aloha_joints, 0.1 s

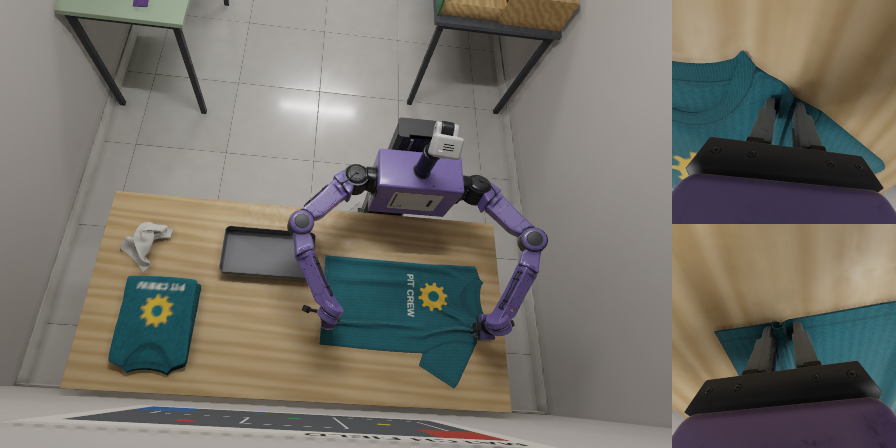R joints 93 49 80 78 -56 -99 -31, 586 -316 815, 0 0 -100, -100 1 0, 27. L joints 104 45 62 77 -49 -89 -37, 591 303 814, 0 -1 -100, 100 -1 0, 27. Torso joints 642. Base. Camera 841 -426 2479, -38 7 -92, -5 99 10
[1.823, 0.777, 1.079, 1.340, -0.852, -1.561, -0.640, 0.29, 1.626, 0.863, 1.388, 1.363, -0.976, -1.732, -0.537, 0.28, 0.642, 0.000, 0.000, 0.000]

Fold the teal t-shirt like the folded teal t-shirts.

[1.816, 0.769, 1.077, 1.326, -0.848, -1.566, -0.644, 0.25, 1.622, 0.861, 1.387, 1.361, -0.980, -1.726, -0.539, 0.25, 0.642, 0.000, 0.000, 0.000]
